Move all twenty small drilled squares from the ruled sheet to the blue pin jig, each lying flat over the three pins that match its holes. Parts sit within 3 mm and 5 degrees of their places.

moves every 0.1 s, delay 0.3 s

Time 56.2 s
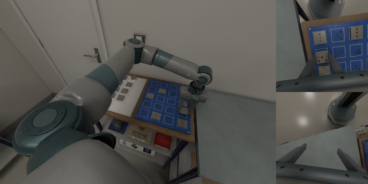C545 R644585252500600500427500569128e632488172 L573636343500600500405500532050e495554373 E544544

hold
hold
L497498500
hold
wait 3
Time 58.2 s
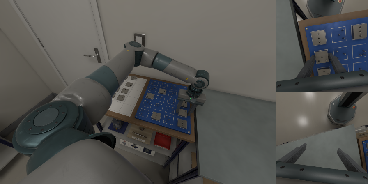C545 R644585252500600500427500569128e632488172 L573641343499600500405499533059e495557373 E544544

L499499500
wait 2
L499492499
L497484500e498489501
L490476503500499499500
L480474506
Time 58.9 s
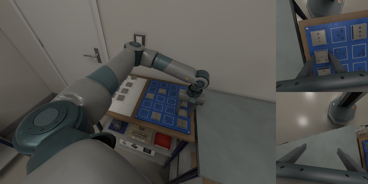C545 R644585252500600500427500569128e632488172 L573641343499600500405499533059e495557373 E544544

L466479512
L453486515500499500500
L443492520500498500500
L436497521
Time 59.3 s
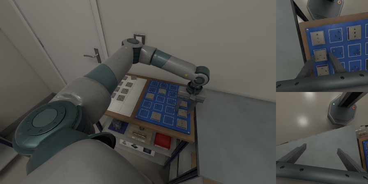C545 R644585252500600500427500569128e632489172 L569634344500600500405500532059e488552375 E544544

L433499522500498501500e434498506
L432499522500498501500e432498502
L433499522e430498499
Re502501503 L433499522500498501500
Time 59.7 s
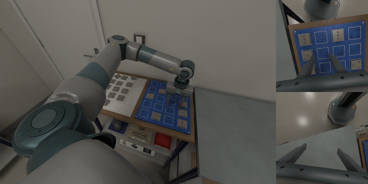C545 R644585252500600500427500569128e632489172 L550632351501600500405501530059e467551378 E544544

L433499522
L432500522500498501500
L433499522
L434499522500498500500
